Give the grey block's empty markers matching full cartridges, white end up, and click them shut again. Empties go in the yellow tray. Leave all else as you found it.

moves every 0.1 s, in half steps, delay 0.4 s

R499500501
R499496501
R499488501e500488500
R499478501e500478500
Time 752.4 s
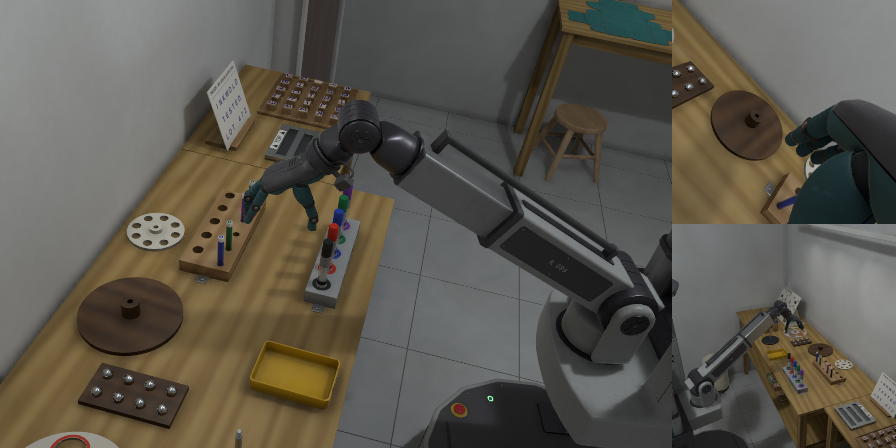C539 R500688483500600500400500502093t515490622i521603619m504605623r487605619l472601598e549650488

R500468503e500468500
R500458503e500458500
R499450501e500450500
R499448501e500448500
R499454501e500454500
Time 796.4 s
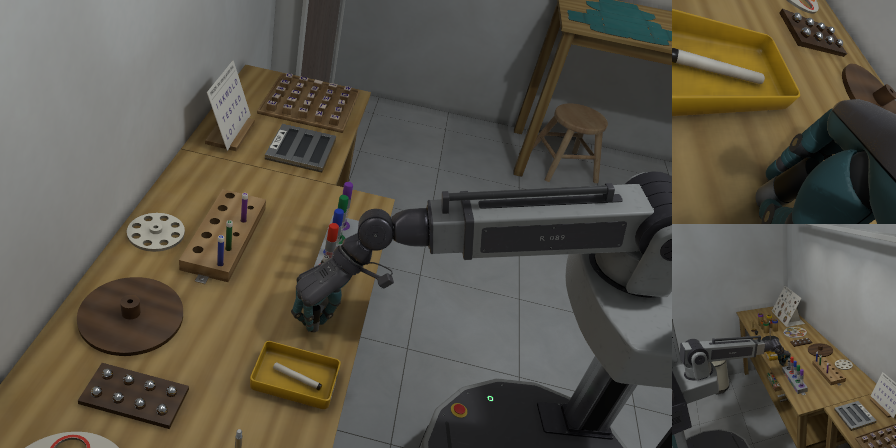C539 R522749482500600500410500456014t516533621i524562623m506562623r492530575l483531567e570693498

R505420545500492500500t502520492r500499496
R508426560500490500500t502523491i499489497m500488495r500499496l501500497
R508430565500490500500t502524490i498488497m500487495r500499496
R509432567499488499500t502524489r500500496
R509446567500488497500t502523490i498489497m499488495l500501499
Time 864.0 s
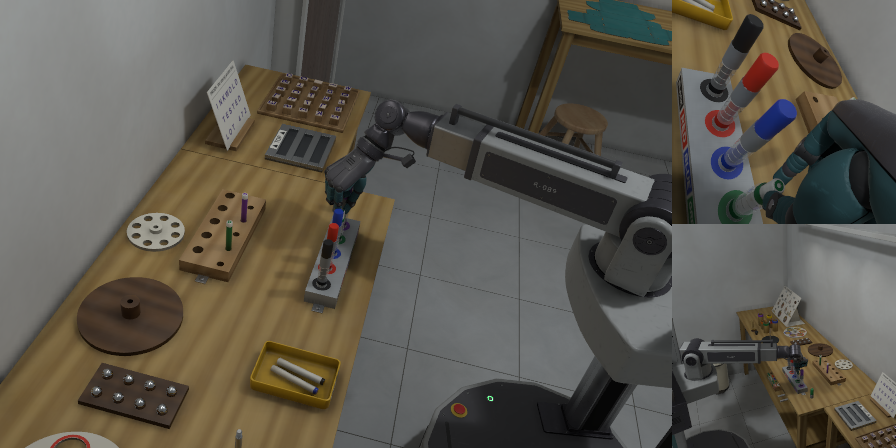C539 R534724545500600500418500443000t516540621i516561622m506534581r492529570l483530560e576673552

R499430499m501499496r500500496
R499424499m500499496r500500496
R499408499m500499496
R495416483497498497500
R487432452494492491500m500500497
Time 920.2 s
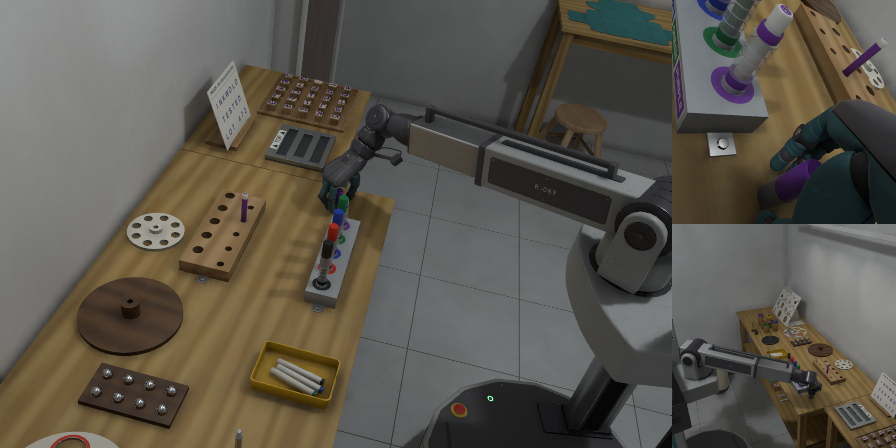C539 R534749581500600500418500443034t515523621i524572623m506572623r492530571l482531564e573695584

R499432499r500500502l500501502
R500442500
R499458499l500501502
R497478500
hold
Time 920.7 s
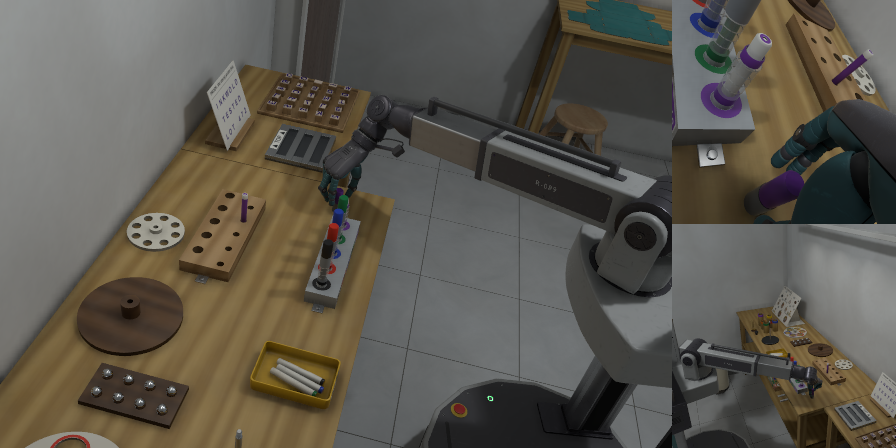C539 R534741581500600500418500443041t515520622i524576623m506576623r491532576l482531568e573688584

hold
R500502500
hold
hold
Rt500499500i499501500
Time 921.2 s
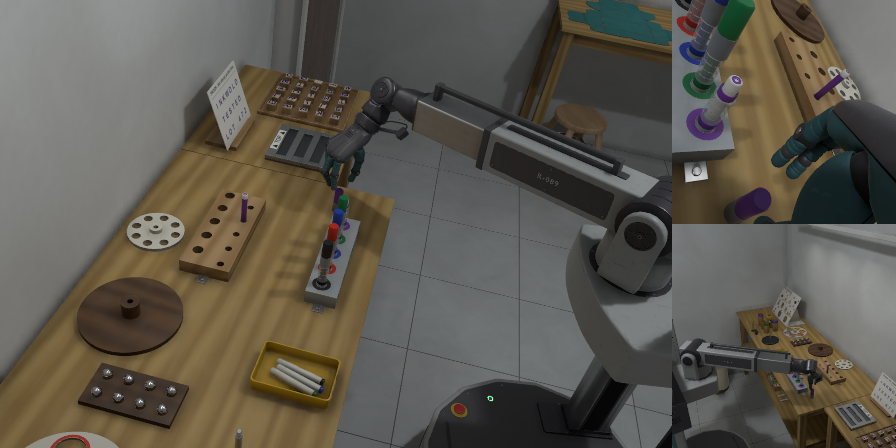C539 R534732581500600500418500443042t515519622i524576623m506576623r492531578l481532570e573680584

Rt500493501i498508500m499492497
Rt500483501i495518498m499478489
Rt500476500i494523496m500466473
Rt501478499i494518496m500473472
Ri496510497m501485481
Rm501494492
Rt500498499m501497493
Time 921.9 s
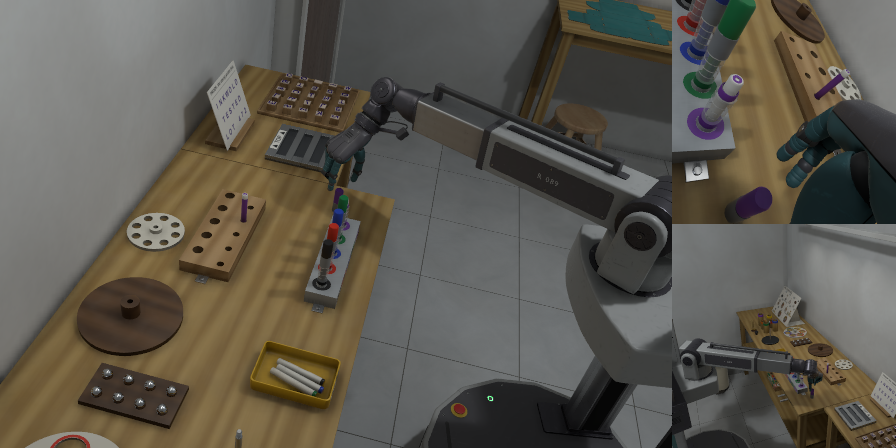C539 R534732581500600500418500443055t514504624i519593621m505553611r492531578l481532570e573680584

hold
R499496490t500503500i500497501
R500486475t500507500i500494502
R502476453t500510500i500491502
R504468435t500511500i500490503
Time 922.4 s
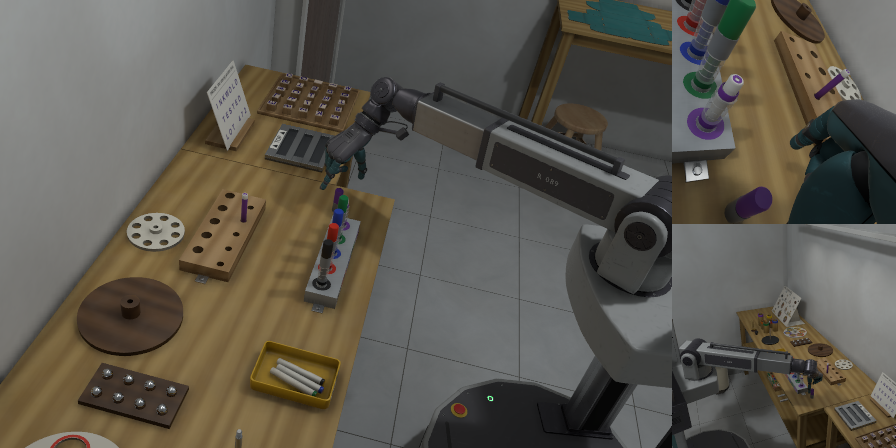C539 R534732581500600500418500443065t515490622i515603619m506537588r492531578l481532570e573680584

R505462428t500510500i500491502
R505462428t500511500
R504468441t500510500i500493501
R501478455t500508500i500492501
R502488473t500506500i500490501
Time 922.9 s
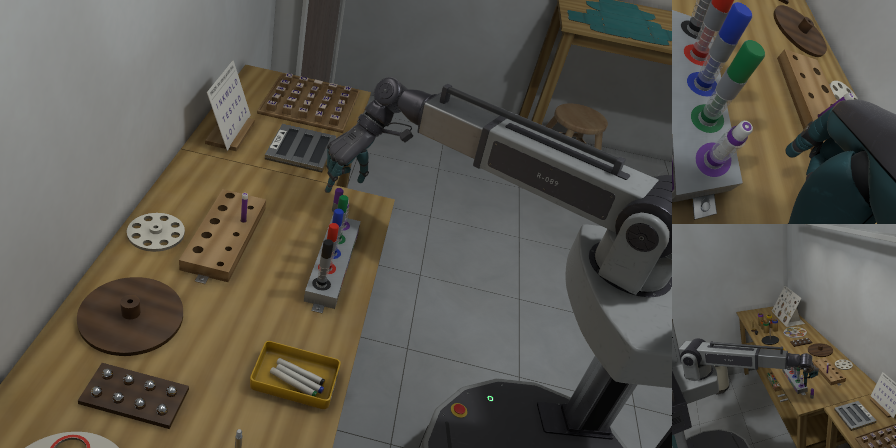C539 R535725568500600500418500443045t515504622i515591622m506537587r492531578l481532570e576674572

R500494489i500489500
Rt499504500i499492500
Rt499505500
Rt500505500i499500500
Rt500500499i500499500
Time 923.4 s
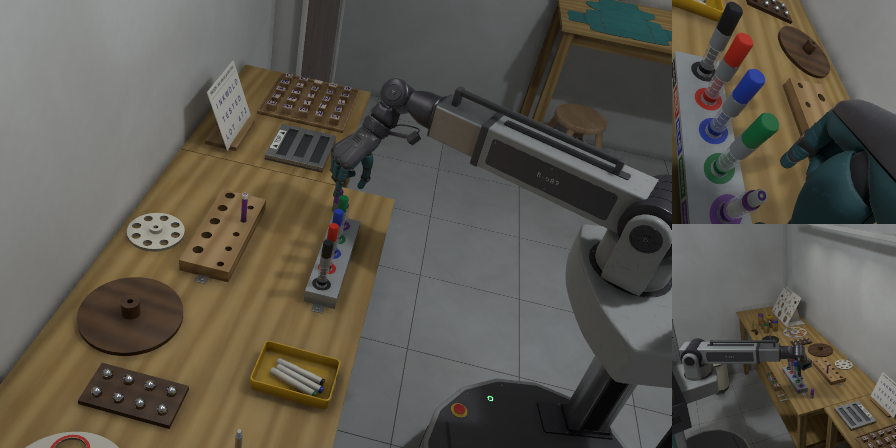C539 R536719558500600500418500443027t515516622i516578623m506537587r492531578l481532570e577670563

R497508500t500501500
R497522500t500502500
R497534500
R499538501
R499530501
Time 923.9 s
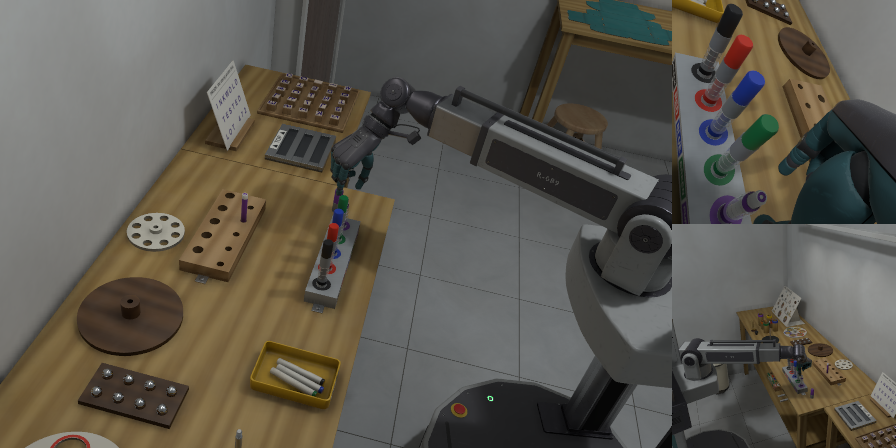C539 R536720558500600500418500443020t515520622i515573623m506537587r492531578l481532570e577670563

hold
R499504499
Rt500501500i500495500
Rt500504500i501492499
Rt500505500i501492499
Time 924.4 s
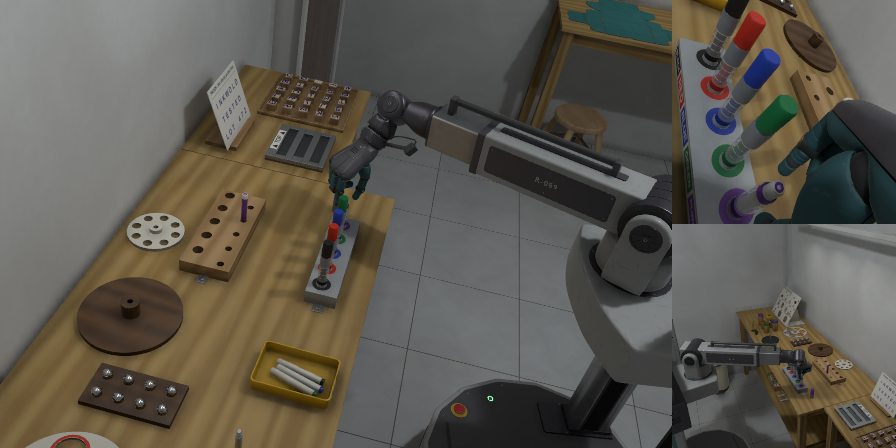C539 R536727558500600500418500443018t515522622i515573623m506537587r492531578l481532570e577676563

Rt500505500
Rt500505500i499500500
Rt500505500
Rt500505500
Rt500505500i500499500
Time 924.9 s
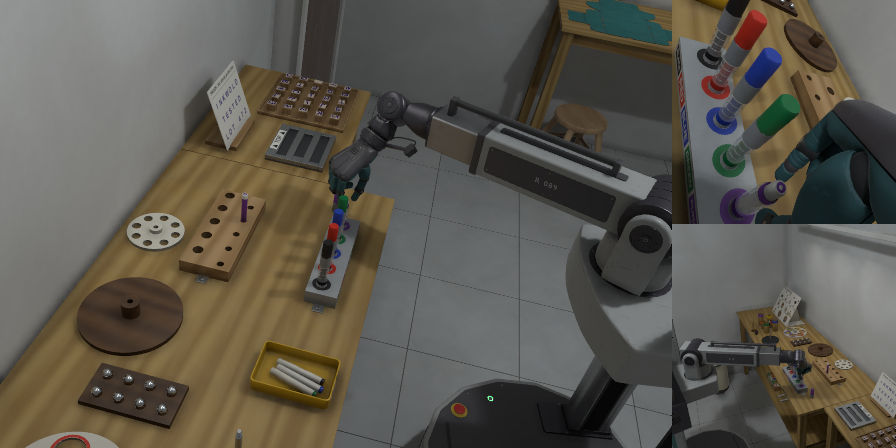C539 R536727558500600500418500443009t515527622i516565622m506537587r492531578l481532570e577676563

Rt500505500
Rt500505500
Rt500504500i500498500
Rt499504500
Rt499500500
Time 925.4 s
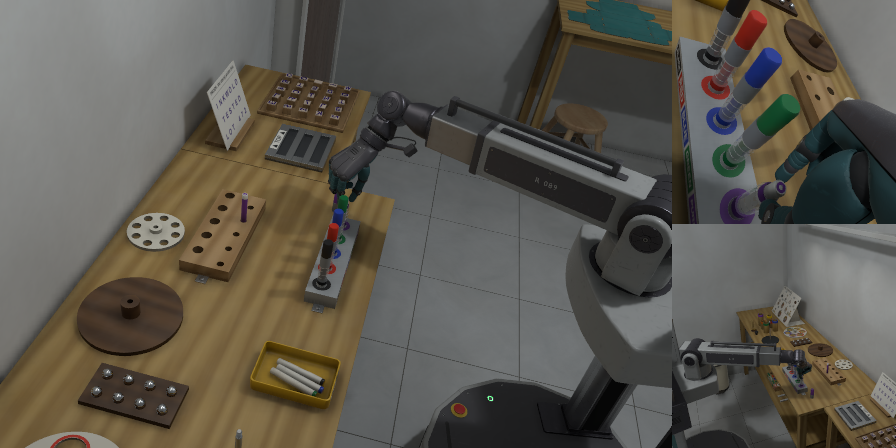C539 R536727558500600500418500443002t515534622i515565623m506537587r492531578l481532570e577676563

Rt500499499i501496499
Ri501495499
Rt500504499i500498500
Rt502518493i502485496m500499497r500499497l501500498
Rt504529486i505472490m500498496r500499496l502499496
Rt505533481i506466485m500498496r500499496
Rm500498496r500499496l502500496
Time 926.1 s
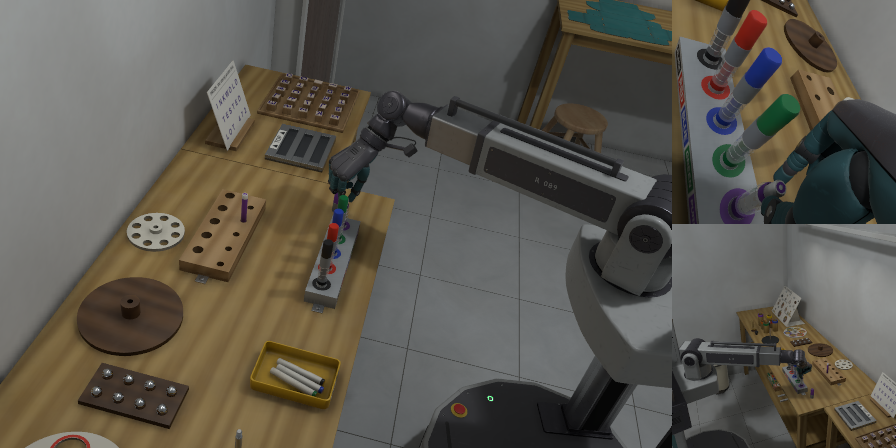C539 R536728558500600500418500443000t515536622i516562622m506537587r492531578l481532570e577676563

Rt506534480i507467484m500498496r500499496l502500496
R499486501t505534481m500499496r500499496l501499496
R499470501i506466484m500499496r500499496l501499496
R500454500m500499496r500499496l500499496
R499436499t506535480m500499496r500499496
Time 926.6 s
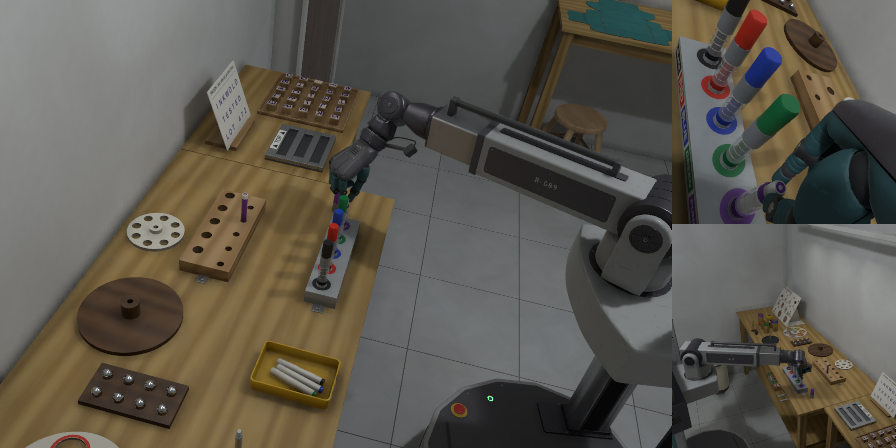C539 R536728558500600500418500443000t515539621i517560622m506534581r492530573l483531564e577676563

R499432499m500499496r500499496l500500498
R500434500m500499496r500500496l501501498
R500434500m501499496
R499432499m501499496r500500497
R497418497
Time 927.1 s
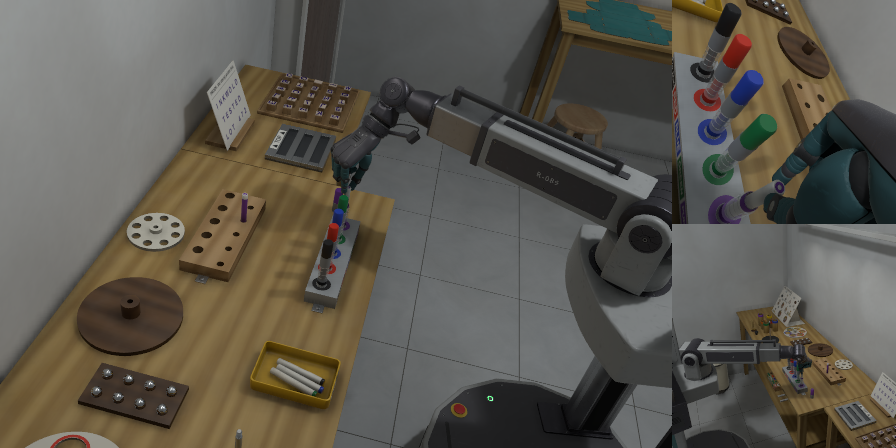C539 R536716558500600500418500443000t514539622i516560622m506533576r492528567l483530559e577667563

R493406493
R478430469494496497500
R461456437489490494500
R450478414486488491500
R448492406486488491500
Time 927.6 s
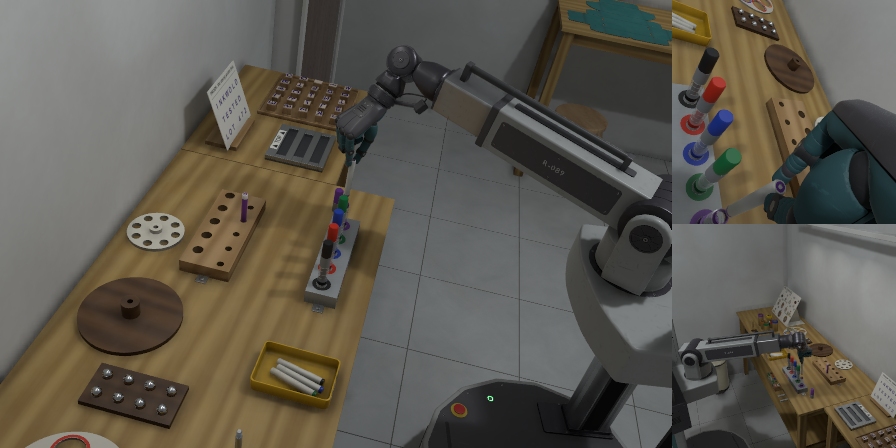C539 R536695557500600500418500443000t514539622i516560622m507532571r492528565l484531557e576650563

R450502403485486493500
R455504399483486491500
R459504398485486490500
R463502396487486490500
R467502395487486490500t508533481m500501499r499501498
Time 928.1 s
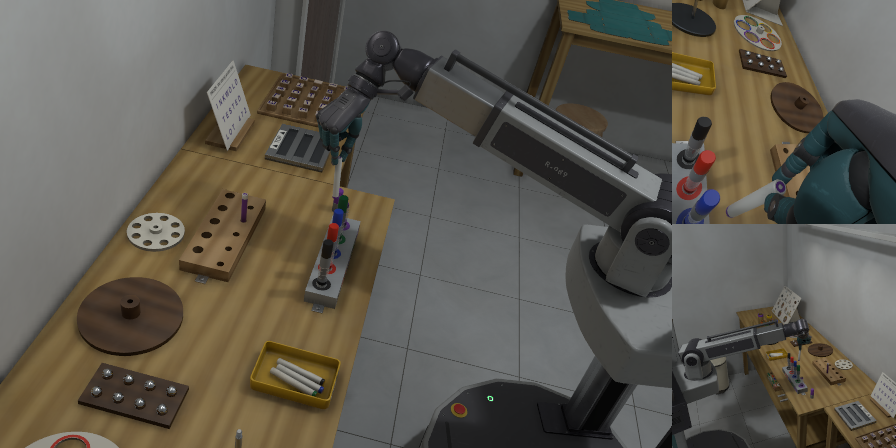C539 R526689538507599491424499435000t514539622i516560622m507532571r492528565l484531557e564645554

R469502393486486488500
R475502394487488487500
R479502392489486486500
R483502394490486487500
R486502394490486487500
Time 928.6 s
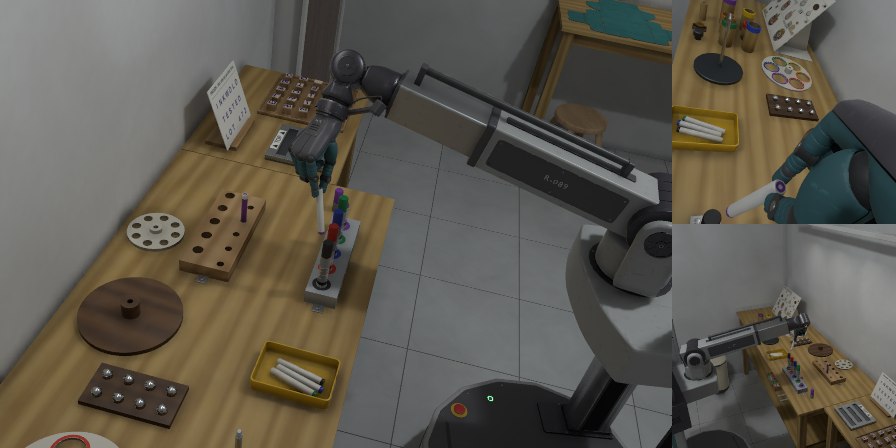C539 R516689506520596480434498425000t514539622i517560622m507533570r492529565l483531556e545647533

R492502391490486487500
R493504390490486487500t507531483i505469487r500500498
R499518395492488486500t508534480i507466484l500500501
R501536401492488486500i506466484
R504560418494490489500
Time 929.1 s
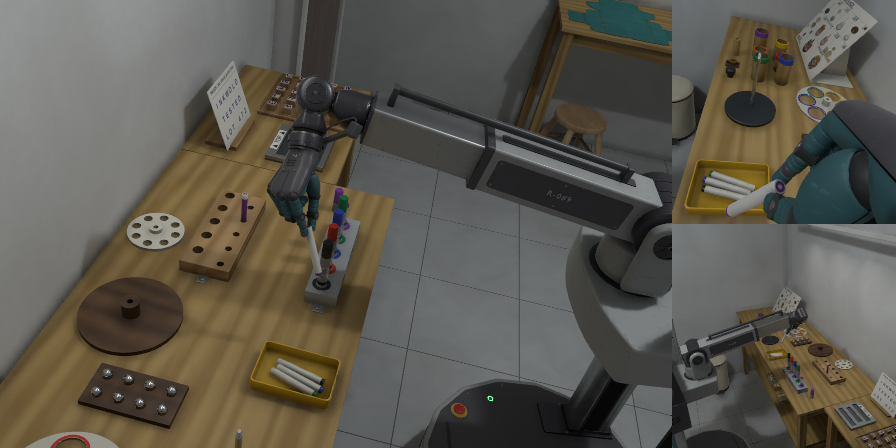C539 R513689476535590476445499417000t514539622i517560622m507533570r492529565l483531556e532650511

R505584439496492493500
R503598466496496496500
R500600486497498497500
R500586497
R499562501
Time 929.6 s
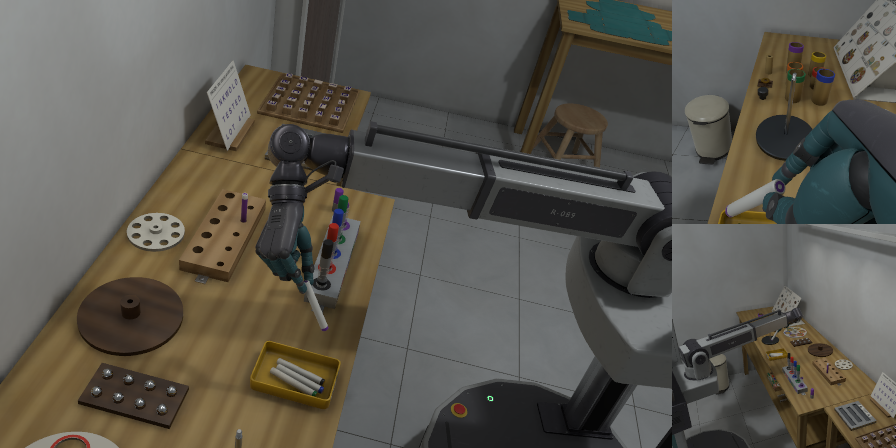C539 R514702452548584476454501411000t515539622i516560622m507533570r492529564l483531557e525663492

R500534503t507532482i506468486l501500500
Rt506525488i504476491
Rt504517493i502485495m500499499r500500498l501500499
hold
Rl500500501
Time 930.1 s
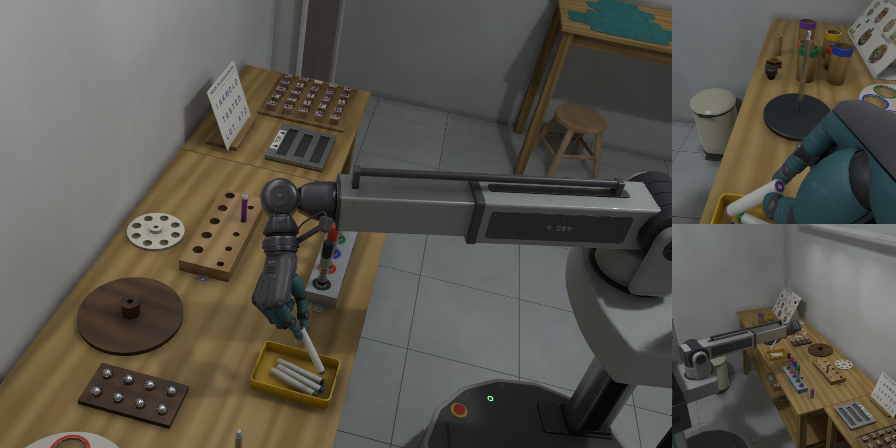C539 R514722450549583475455500411000t515539622i516560622m507533570r492529564l483531556e524680490

R499500501
R500504500503500503500t502514495i502487497
R504510493504500510500t501511496i501490498m500501500l501500501
R510516487507500516500t501509497i501491498
R514524483511500520500t501509497i501492498m500500501r499500500
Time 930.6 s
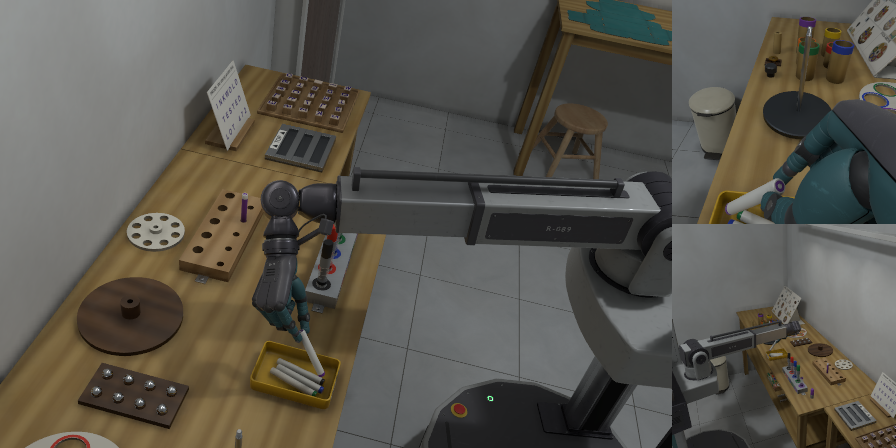C539 R514722450549584475454500411000t516539622i516561622m507532569r492529563l483531556e524680490

R512526483511500520500t501508497i501493498m500500501r499501500l501500502
R507528490507500513500i501494499m500500502l501500503
R499526499504500507500t500507498m499500503r500501501l501500503
R487522507i501495499m499500504r500500501l501500503
R480518511r500500501l501500503
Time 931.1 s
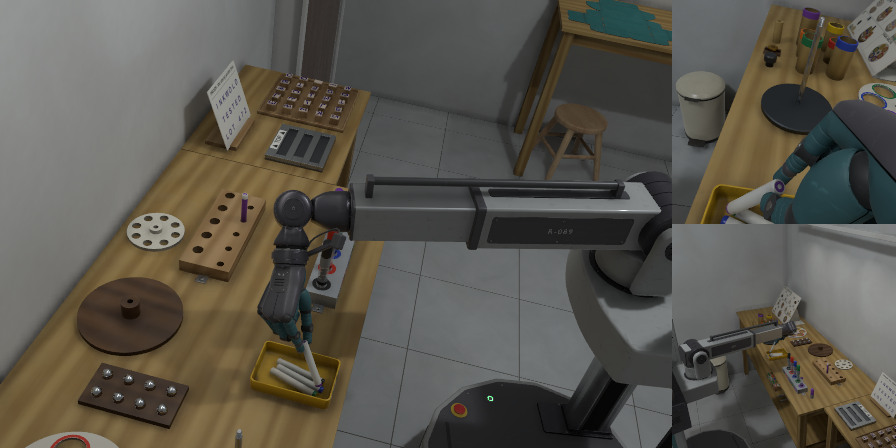C539 R516727447537591482454500411000t517538622i516561622m507532570r492529564l483531556e532681485

R474518514m500501502r500500501l501500503
R474518514t500507497m500501502
R476520515
R477522514
R480526511
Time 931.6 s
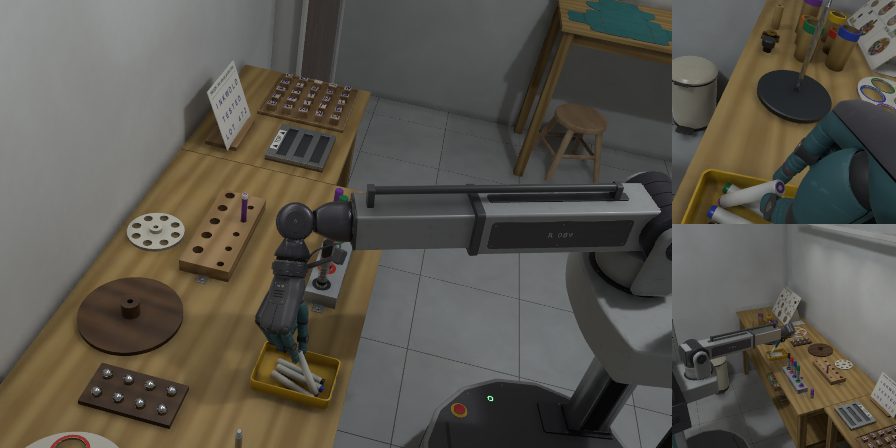C539 R513733448534593483454501411000t516538623i516561622m507533574r492529567l483530560e530685485

R481528510
R484528510
R487528510
R489528508
R491524506t500504499i500497499r499500500l500500501
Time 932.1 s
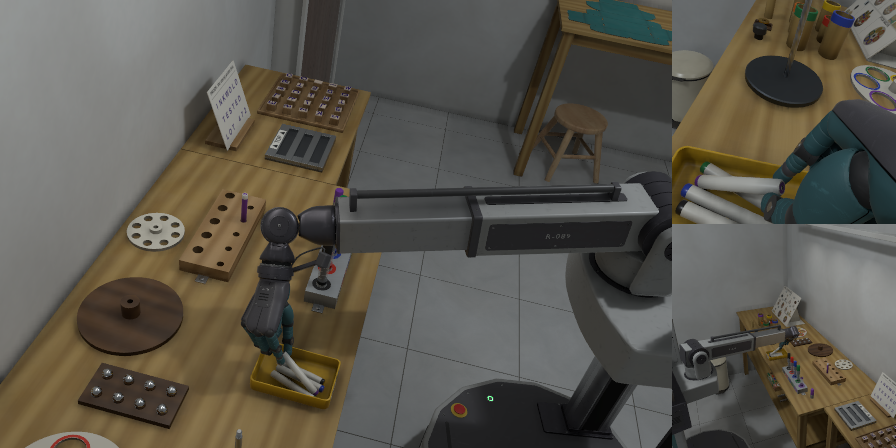C539 R507740451534593483454501411000t516538622i516561622m507533576r492529568l483530560e524691487

R494514503t500501500i500499500r499500500l500500501
R499504501t500499500i500501500r500500499l501500500
Rr501500499l501500500
Rt500499499i500501500
Rt500499500i500501500
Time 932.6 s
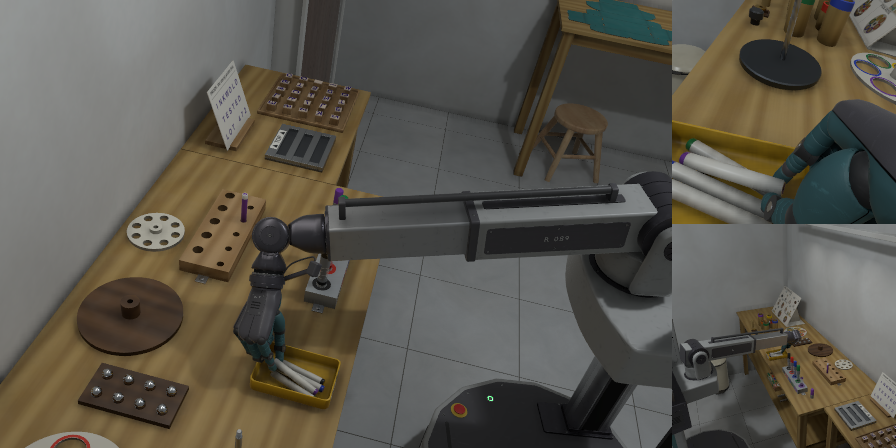C539 R504746452534593483454501411000t516537622i516561622m507533576r492529568l483530560e522697489

Rt500496500i499504501
Rt500492500i499506501m500501505r499500503l499501504
Ri499504501m500502507r499502505l499501505
Ri500501500m500502507r499502505
Rm500501505r499502504
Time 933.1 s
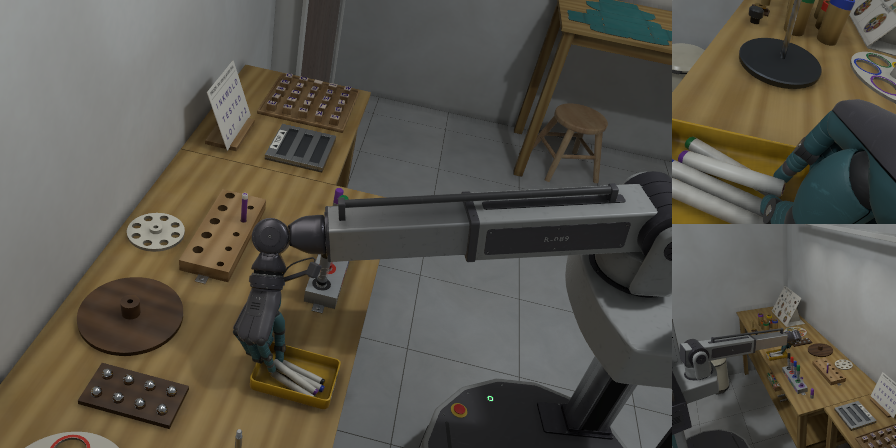C539 R505746452534593483454501411000t516536622i516563622m507533576r493529568l483530560e522697489

Rm500501503l500501502
R499490501m500501503r500500504l500501506
R499466501
R497444511t500496500i500504500
R492432535500504503500t500494500i500506500
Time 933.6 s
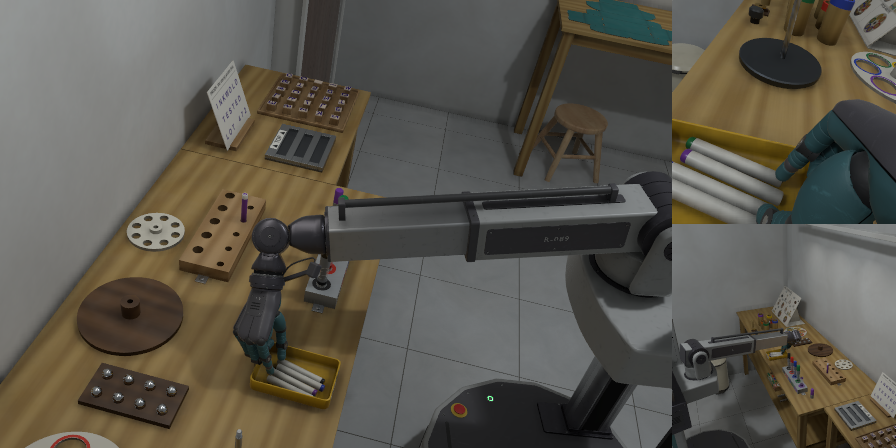C539 R505746452534593483454501411008t516528622i515567623m507535585r491532575l482531565e522697489

R486438561503508506500
R482460585507512507500
R477480600507514507500
R476486607507514507500
R475488606508514509500
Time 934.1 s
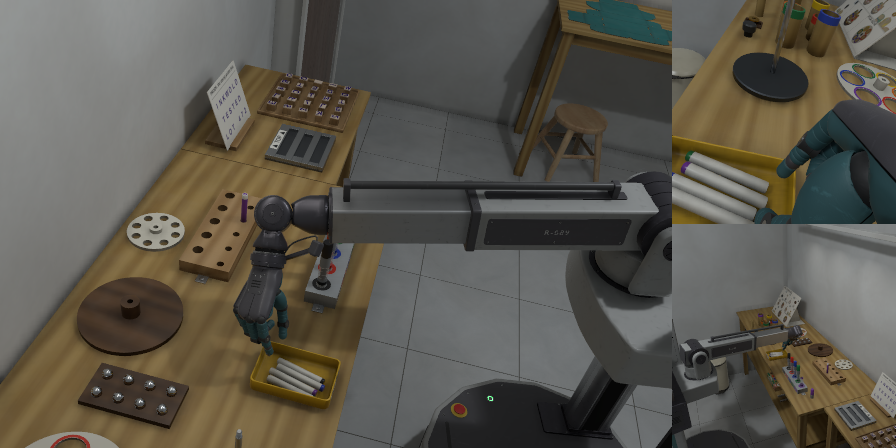C539 R503732459531594483452500412016t515523622i515572623m507536587r492531578l482532570e522685494

R476488604508514509500
R476488604508514509500
R476486604508514509500
R476488604508514509500
R476488604508514509500
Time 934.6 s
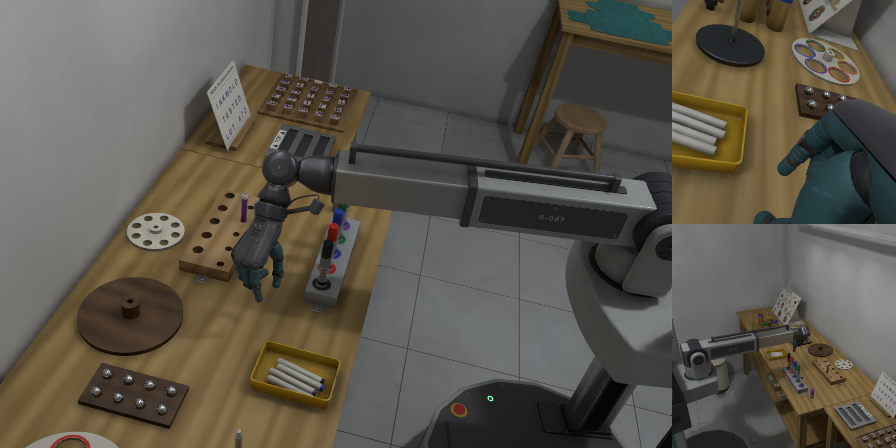C539 R496728487522597486440502420017t515523622i515573623m507536587r492531578l482532570e524679515

R477488603508514509500
R476488604508514509500
R476488604508514509500
R476488602510514510500
R476486602510514510500
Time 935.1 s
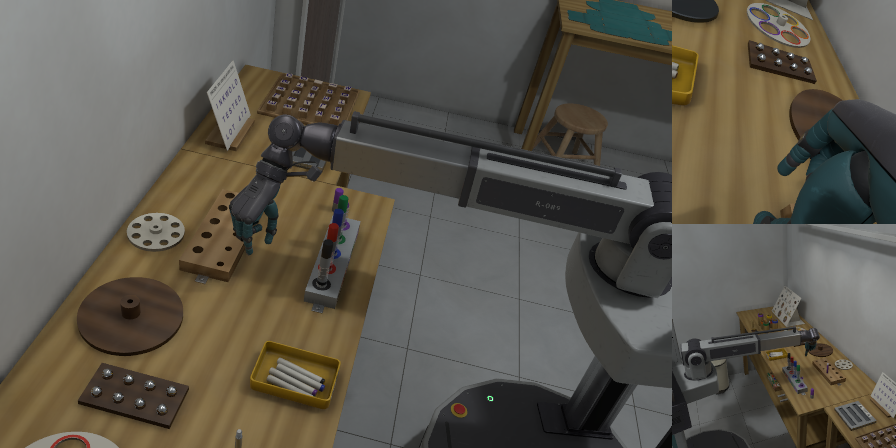C539 R489725515512599491430502429017t515523622i515573623m507536587r492531578l482532570e524675536

R477488600508514509500
R479490590507512507500
R483492569506510506500
R490494544506506503500
R494498520
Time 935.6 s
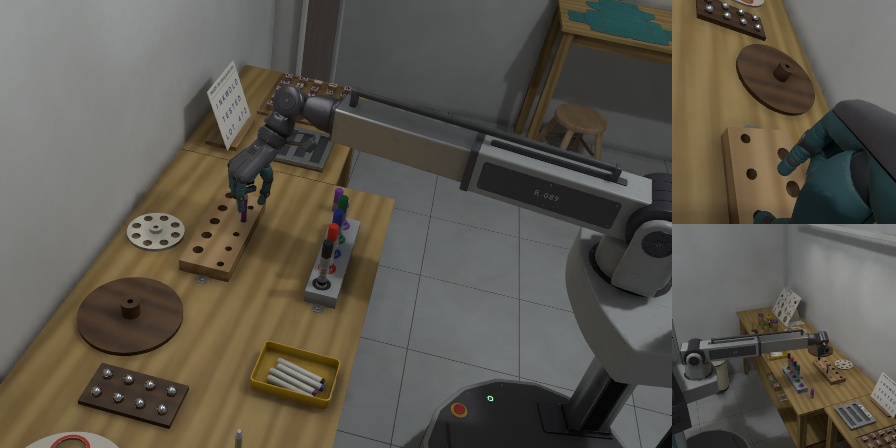C539 R482721543503600497421501439017t515523622i515573623m507536587r492531578l482532570e524671556

hold
hold
hold
hold
R501516499t500503500i500499500
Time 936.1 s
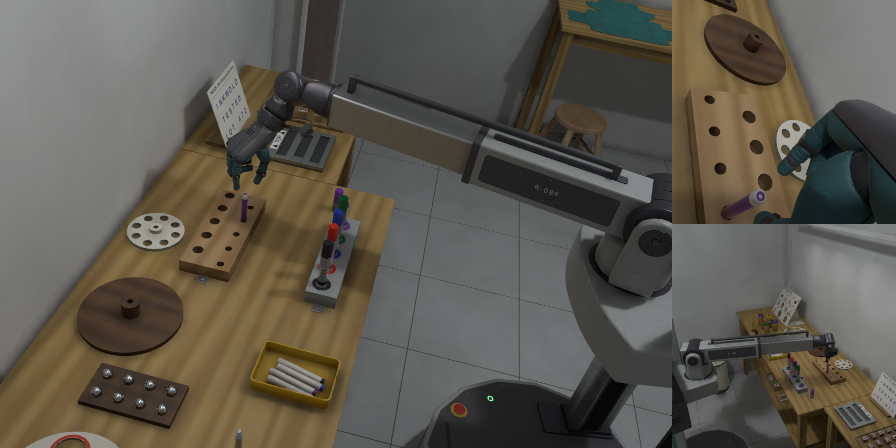C539 R479720554501600500418501442017t515523622i515573623m507536587r492531578l482532570e523670563

R501532499t500504500i500497500
R499538499
R499532499
R500520500i500501500
Rt500506499i500496500m500499498r500499497l501500498
R500500500t499500500i499500500m499500500r499500500l500500501
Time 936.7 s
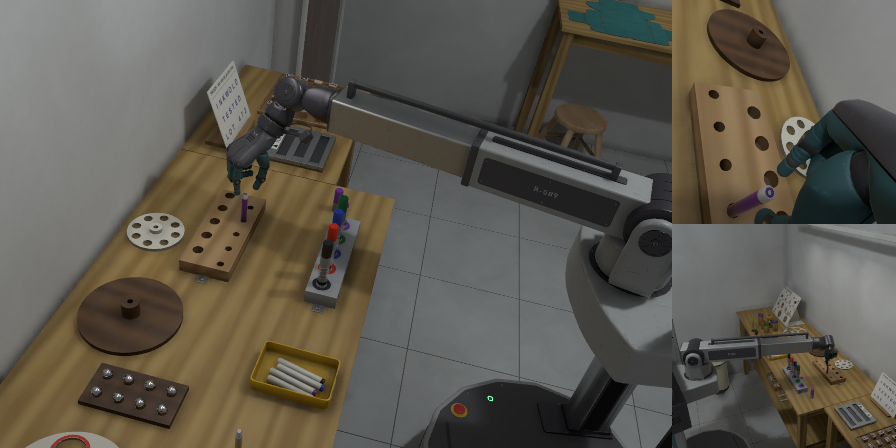C539 R480726553501600500418501442013t516526622i515570623m507536587r492531578l482532570e523675563

Rt500502500i500499500l500500501
Rt500497500m500501501r500500501
Rt500498500
hold
R499502501l501501500
Rt500503500i500498500
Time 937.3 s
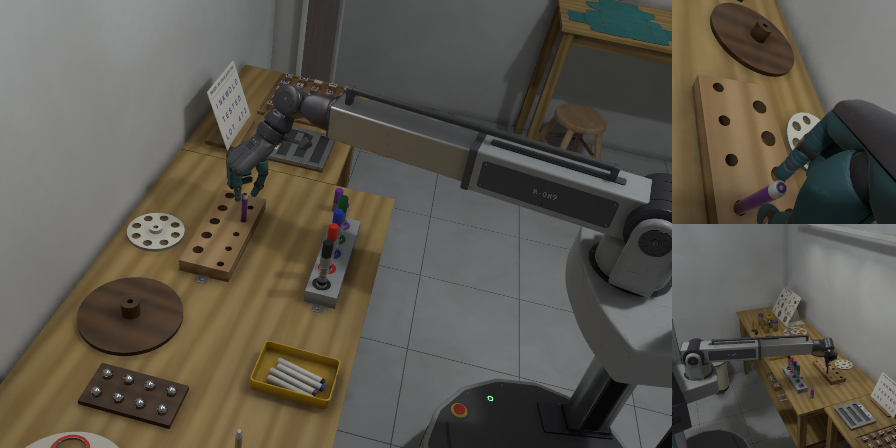C539 R480728553501600500418501442011t515527622i515569623m506537587r491531579l481532570e523677563

Rt500504500i500497500
Rt500504500i500496499
Rt500504500i500495499
Rt500504500i500497499
Ri500501500
Ri500503501
hold
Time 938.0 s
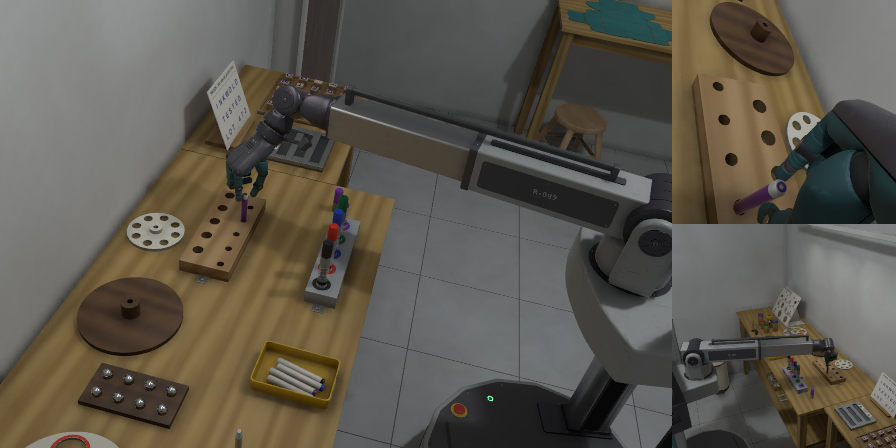C539 R480728553501600500418501442005t515531622i516565622m506537587r491531579l482532570e523677563

hold
Ri500497499
Ri500499500
Rt500505498i500495499m500499498r500500498l500500499
Rt499500500i499504500m500499500r500500499l500500501
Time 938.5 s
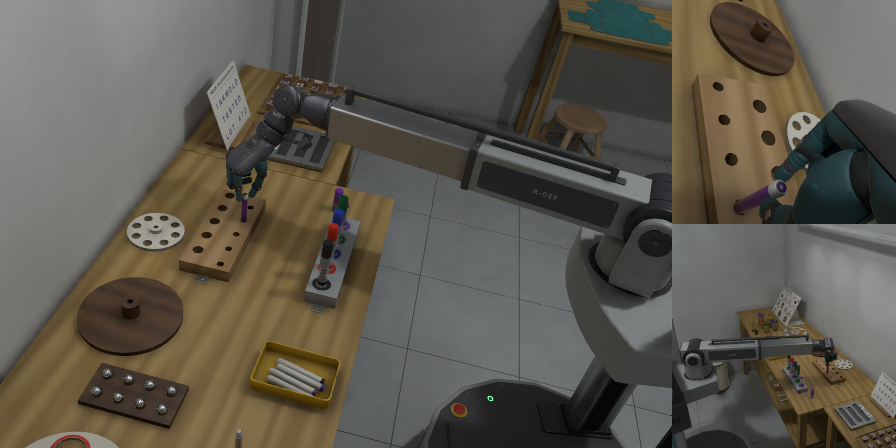C539 R480728553501600500418501442002t515534622i516564622m506537587r491531579l482532570e523677563

Ri500501500l500500501
Rt500499500i500502500m500500501
Rt501505498i501495499m500499498r500499498l501500499
Rt501511496i501490498m500498496r500499496l502499496
Rt501511496i501490498m500498496r500499496
Rm500498496r500499496l502499496
Rt501508497m500498496r500499496l501499496
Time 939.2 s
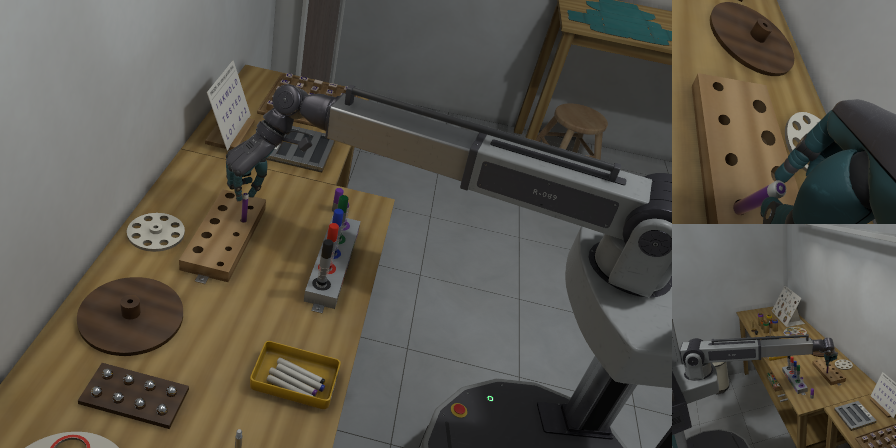C539 R480728553501600500418501442000t515536621i516564622m506536586r491531578l482532570e523677563

Rm500499496r500499496l501499496
Ri501491498m500499496r500499496l501499496
Rm500499496r500499496l501500497
Rm500499496r500499496l501500497
Rt501509497m500499496r500499496
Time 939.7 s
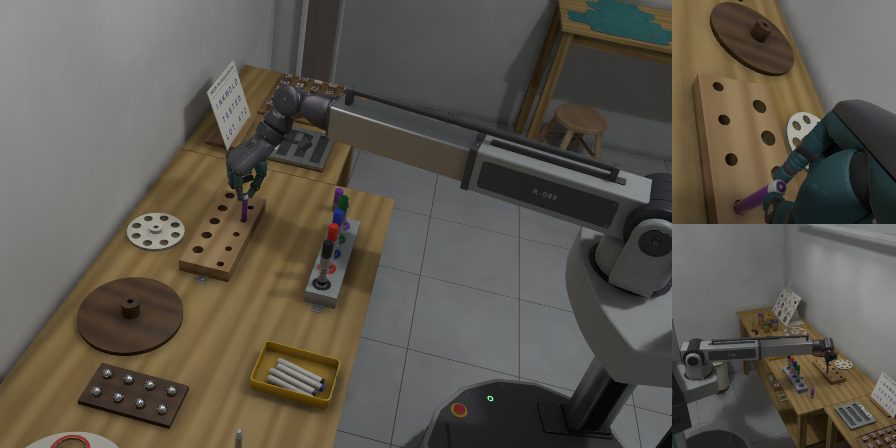C539 R480728553501600500418501442000t515538620i516562622m506533580r492529572l483530563e523677563

Rm501499496r500499496l500501498
hold
R499486499m500500497r500500497l500501499
R497460500
R500446500
R500446500i502490498m500501498r500501498
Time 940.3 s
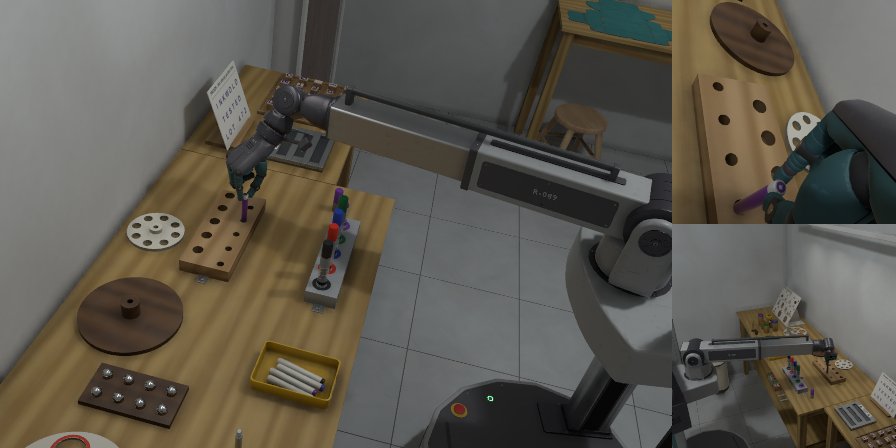C539 R480728553501600500418501442000t515538620i516562622m507532574r492528567l484530558e523677563

R500462500
R499482501t501511497i502488497
R499496501t501513496i501488497r500501498
hold
hold
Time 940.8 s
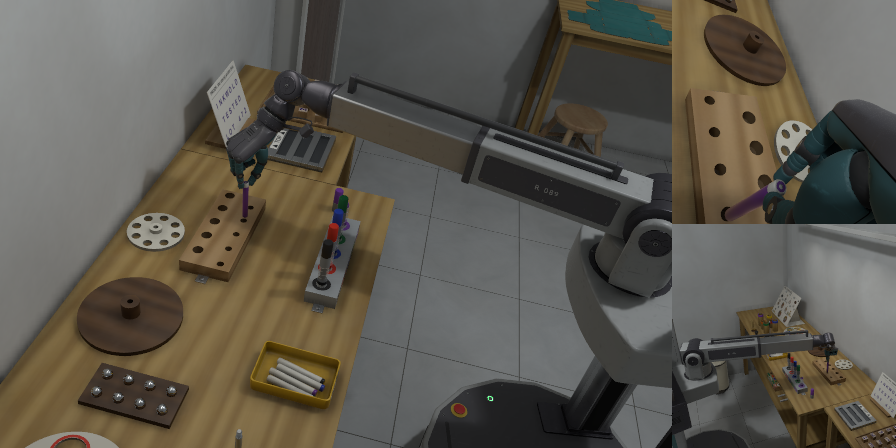C539 R479718553501600500418501442000t515538620i516562622m507532570r492528565l483531556e523667563

R521492502
R547482502
R571472504
R583468505
R592464506
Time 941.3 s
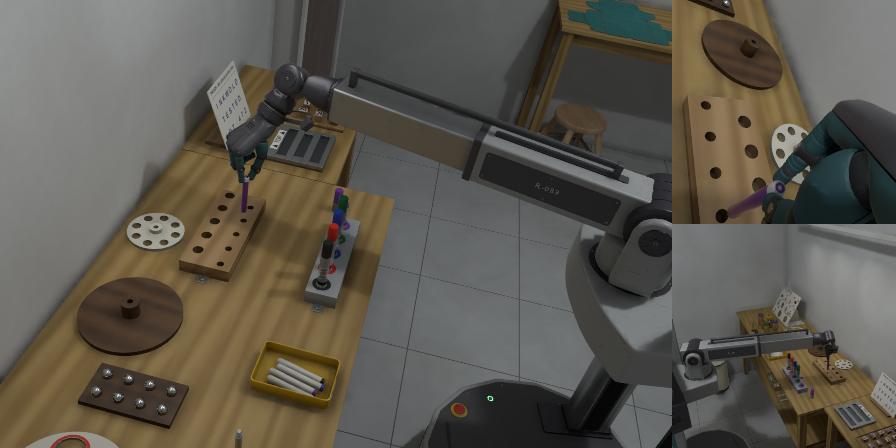C539 R480716554501600500418501442000t515538621i516561622m507533570r493529564l483531556e524666563

R593464507
R595464506
R593464507
R592464506
R593466507499500499500
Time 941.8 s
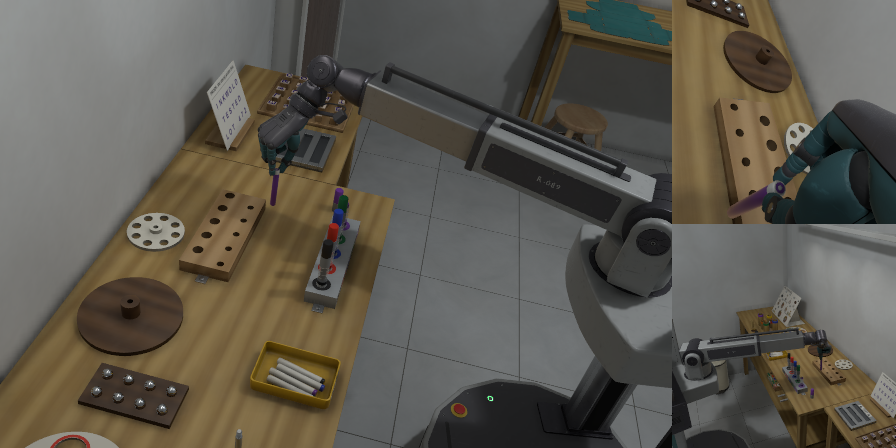C539 R498709555500600500418500443000t515538621i516561622m507533570r493529564l483531556e541661563

R590484507
R579502507
R548522503
R520534500
R503526500
